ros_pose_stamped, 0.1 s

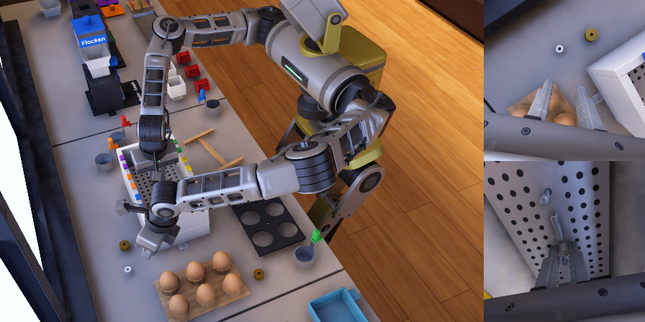R 490 -64 85, -1 -18 -98, 100 -9 0, 15. L 597 166 122, 20 -24 -95, -77 -64 0, 32. Base. Camera 736 839 1070, -34 -61 -71, -87 49 0
right_pose: {position: {x: 0.4904, y: -0.0637, z: 0.0854}, orientation: {x: 0.735, y: 0.672, z: -0.065, w: 0.060}}
right_gripper: {position: 0.0147}
left_pose: {position: {x: 0.5969, y: 0.1659, z: 0.1222}, orientation: {x: 0.894, y: -0.419, z: 0.143, w: 0.066}}
left_gripper: {position: 0.0322}
base: {forward: 0.0000, left: 0.0000, turn_left: 0.000}

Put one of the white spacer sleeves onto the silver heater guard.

right_pose: {position: {x: 0.4905, y: -0.0637, z: 0.0845}, orientation: {x: 0.735, y: 0.672, z: -0.065, w: 0.060}}
right_gripper: {position: 0.0257}
left_pose: {position: {x: 0.6024, y: 0.1616, z: 0.1171}, orientation: {x: 0.893, y: -0.419, z: 0.147, w: 0.067}}
base: {forward: -0.0001, left: 0.0000, turn_left: 0.000}
